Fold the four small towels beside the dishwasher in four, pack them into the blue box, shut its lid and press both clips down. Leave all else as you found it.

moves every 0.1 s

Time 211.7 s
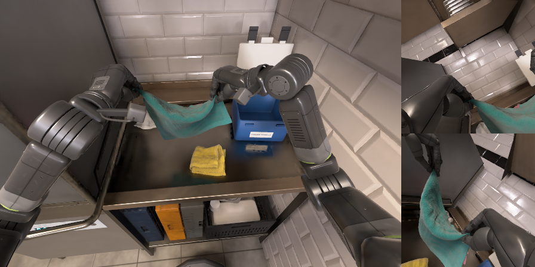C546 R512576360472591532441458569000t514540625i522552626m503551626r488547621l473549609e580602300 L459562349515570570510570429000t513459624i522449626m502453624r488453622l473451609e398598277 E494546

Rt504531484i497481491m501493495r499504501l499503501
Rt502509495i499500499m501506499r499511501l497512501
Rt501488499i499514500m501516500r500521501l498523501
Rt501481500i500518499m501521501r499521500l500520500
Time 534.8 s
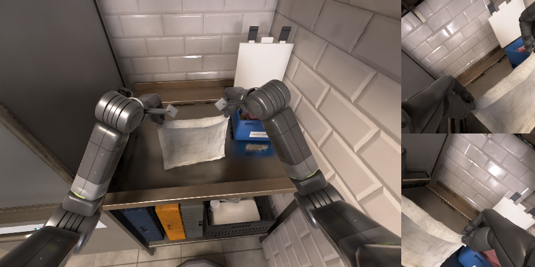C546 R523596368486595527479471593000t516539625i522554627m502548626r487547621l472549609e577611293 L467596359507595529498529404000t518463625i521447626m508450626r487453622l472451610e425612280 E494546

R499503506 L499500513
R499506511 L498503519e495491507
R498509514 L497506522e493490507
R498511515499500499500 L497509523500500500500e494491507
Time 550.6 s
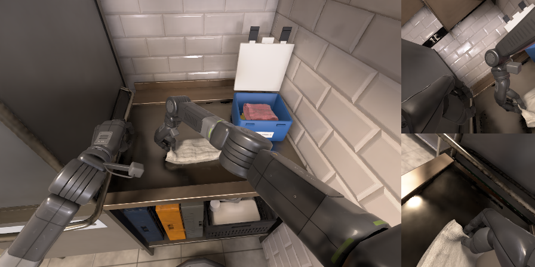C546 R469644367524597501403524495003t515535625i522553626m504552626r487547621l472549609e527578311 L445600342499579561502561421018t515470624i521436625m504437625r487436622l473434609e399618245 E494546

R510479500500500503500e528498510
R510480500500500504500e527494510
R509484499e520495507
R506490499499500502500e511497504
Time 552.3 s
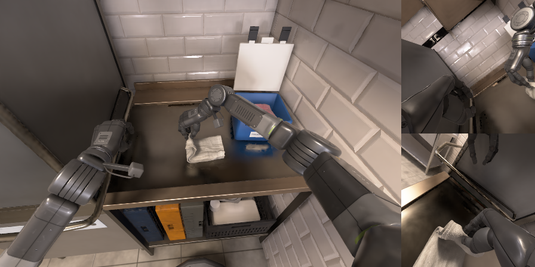C546 R490629370491599507401491494003t515536625i522554627m502554627r487547621l472549609e569585313 L445600341499579561502561421018t515470624i521436625m504437625r487436622l473434609e398618245 E494546

R515498500501500506500e516503495
hold
R502499499
hold
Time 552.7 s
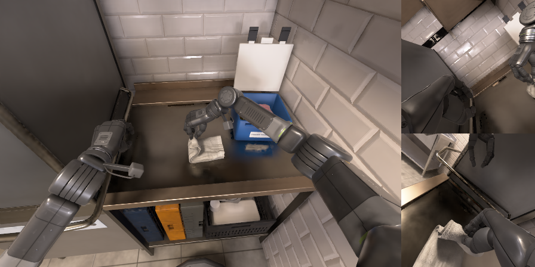C546 R494629370486599508401486494003t515537625i522554627m502554627r487547621l472549609e573586312 L445600342499579561502561421018t515470624i521436625m504437625r487436622l473434609e398618244 E494546

hold
hold
hold
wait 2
Re497505499
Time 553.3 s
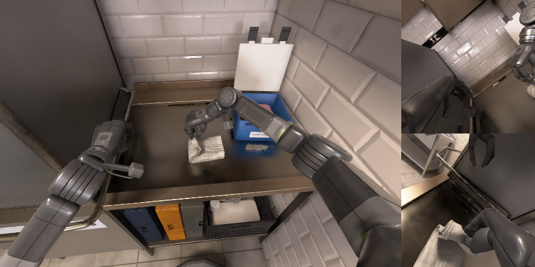C546 R494629370486599508401486494003t515537625i522554627m502554627r487547621l472549609e574586312 L445600341499579561502561421018t515470624i521436625m504437625r487436622l473434609e398618244 E494546

Re493512496
R500499499e489516495
Re487516494
Re486516494
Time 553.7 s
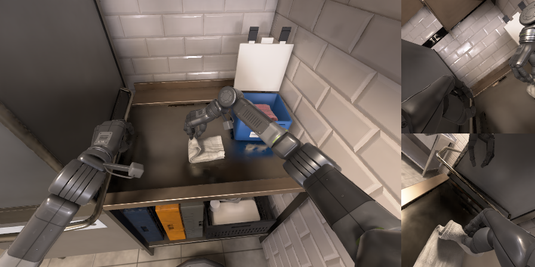C546 R494629370486599508401486494003t515537625i522554627m502554627r487547621l472549609e570593310 L445600341499579561502561421018t515470624i521436625m504437625r487436622l473434609e398618244 E494546

Re485515494
Re484515494
Re484513494
hold
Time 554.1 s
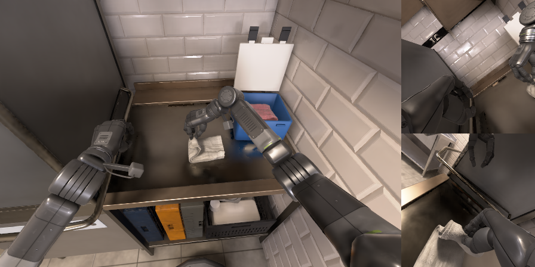C546 R494629370486599508401486494003t515537625i522554627m502554627r487547621l472549609e563599307 L445600341499579561502561421018t515470624i521436625m504437625r487436622l473434609e398618245 E494546

hold
hold
hold
R507500500501499504500
R513502500503499507500
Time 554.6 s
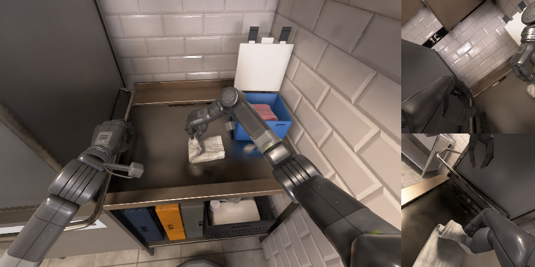C546 R495629370482598509402483493003t515537625i522554627m502554627r487547621l472549609e564600306 L445600342499579561502561421018t515470624i521436625m504437625r487436622l473434609e398618245 E494546

R519504501504499510500
R522505501504498512500
R524507501504498513500
R524508501504498513500
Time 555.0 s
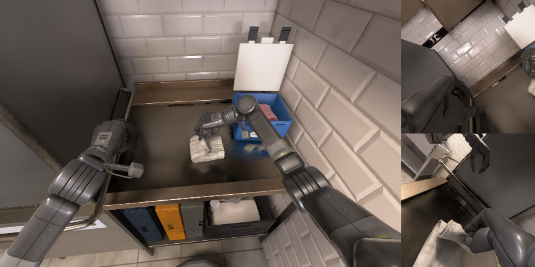C546 R504632371465593514406466489002t515537625i522555627m502554627r487547621l472549609e570605301 L445600342499579561502561421018t515470624i521436625m504437625r487436622l473434609e398618245 E494546

R524510501504498513500
R522510501503498512500
R517508501502498509500
R511505500502499506500
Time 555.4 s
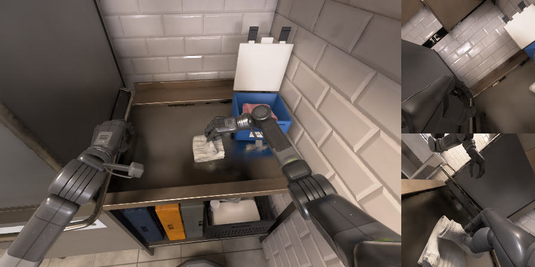C546 R512636372450585517413452485002t515538624i522556627m502554627r487547621l472549609e573608298 L445600342499579561502561421018t515470624i521436625m504437625r487436622l473434609e398618245 E494546

R506502499
hold
hold
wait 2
R502501500
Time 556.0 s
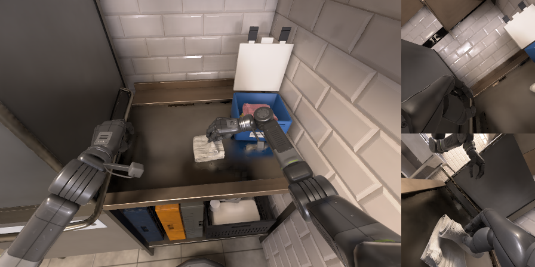C546 R513636372449585517414452485002t515538624i522556627m502555627r487547621l472549609e573609297 L445600342499579561502561421018t515470624i521436625m504437625r487436622l473434609e398618245 E494546

R504503500
R505505500
R506506500
R507507500
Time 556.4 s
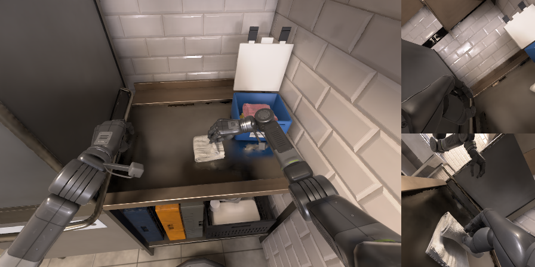C546 R515639373449585517414452485002t515538624i522556627m502555627r487547621l472549609e573608297 L445600342499579561502561421018t515470624i521436625m504437625r487436622l473434609e398618245 E494546

R506507500
R506508500
R505507499500500499500
R504505499
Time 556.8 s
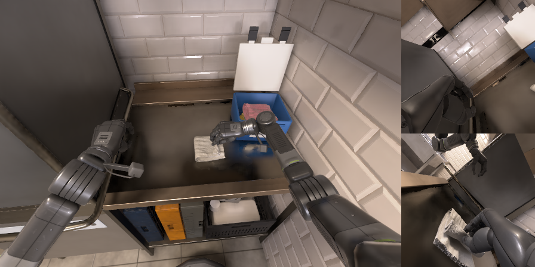C546 R517642373450585517414452485002t515538624i522556627m502555627r487547621l472549609e574608297 L445600342499579561502561421018t515470624i521436625m504437625r487436622l473434609e398618245 E494546

R503504499500500499500
hold
hold
hold
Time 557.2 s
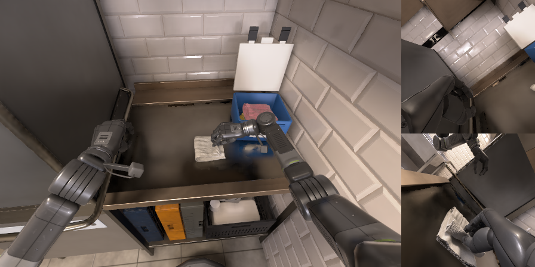C546 R518644373451585517413453485002t515538624i522556627m502555627r487547621l472549609e574608297 L445600342499579561502561421018t515470624i521436625m504437625r487436622l473434609e398618245 E494546

R501499499500501498500t504533484i497477490m503489494r500502501l500502500
R503499498500503496500t502514494i499492496m502500497r499512501l498509501
R504499497500503495500t500491500i499510500m501515500r499521501l499520501
R504499497500503496500t499482500i499515499m500518499r499522500l500520500
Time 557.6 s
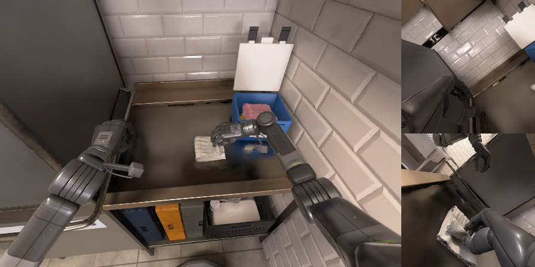C546 R519644373456588518410458488011t515536624i522561627m504563627r486562622l471562611e575609296 L445600342499579561502561421018t515470624i521436625m504437625r487436622l473434609e398618245 E494546

R504498498500503496500t499480500i498518498m500514498r501514499l501513499
R504499498500503495500t500486500i499511498r501507499l501507499
R503499498500503495500t500496500i500503499m500501499l501505499
R503499498499503495500t500501500l501504500
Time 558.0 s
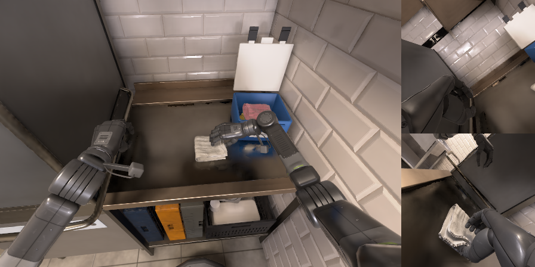C546 R521644372464591520407465492039t515519624i521574625m504573625r487572621l472573609e578610294 L445600342499579561502561421018t515470624i521436625m504437625r487436622l473434609e398618245 E494546

R504499498499503495500
R504499498500503495500
R504499498500503495500
R503499498500502496500
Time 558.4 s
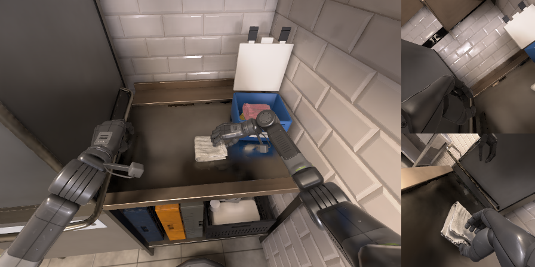C546 R523644372472594521404472497037t515521624i521573625m504573625r487573621l472575609e580610293 L445600342499579561502561421018t515470624i521436625m504437625r487436622l473434609e398618245 E494546

R502499498500501498500
hold
hold
R503498499500501498500t500497500i500503500m500503500r500504500l500504500
